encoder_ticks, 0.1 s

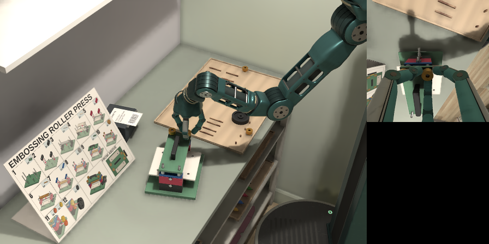R joints -18 31 92 -30 -95 -138, 561 98 134, 0 0 -100, -83 56 0, 26, tips 0 -22 152, 18 11 152, -18 10 152. Torso joints 695. Base. Camera 451 1415 1303, 7 -76 -65, -99 -10 1
1844,2397,3093,1703,971,477,26,0,-22,152,18,11,152,-18,10,152,695,0,0,2048

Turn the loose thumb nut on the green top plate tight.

1885,2363,3156,1901,1058,191,22,0,-20,152,16,10,152,-17,10,152,695,0,0,2048
